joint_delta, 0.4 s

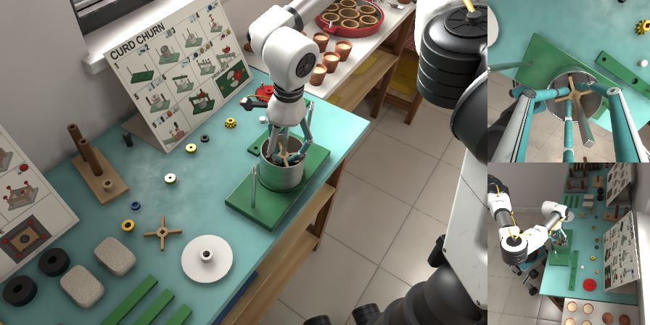R joints 74 113 -96 137 -103 72 -17, 189 -409 893, -1 -3 -100, -74 -67 3, 18, tips 0 -5 199, 19 9 199, -18 9 199. Torso joints 391. Base. Camera 401 134 1556, -14 -63 -76, -98 22 0

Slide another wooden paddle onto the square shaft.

R500500500500500500500518t500484500i505503500m495503500 B500500500
